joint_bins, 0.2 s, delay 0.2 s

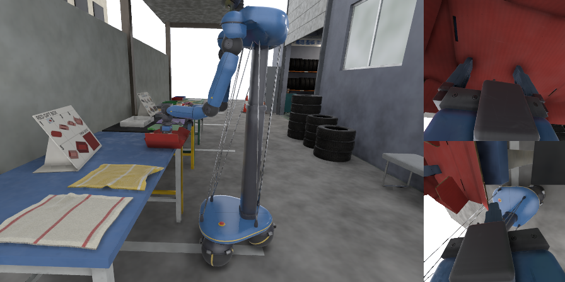R joints 42 -2 88 34 -108 -35, 351 -298 824, 9 64 -77, 0 -77 -64, 0. L joints -26 13 78 0 -91 24, 467 24 815, 0 0 -100, -5 -100 0, 94. Torso joints 751. Base. Camera 195 1505 1232, -2 -97 -26, -100 1 3

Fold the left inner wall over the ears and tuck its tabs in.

124 130 130 136 124 136 0 128 128 128 128 128 128 254 128 128 128 128
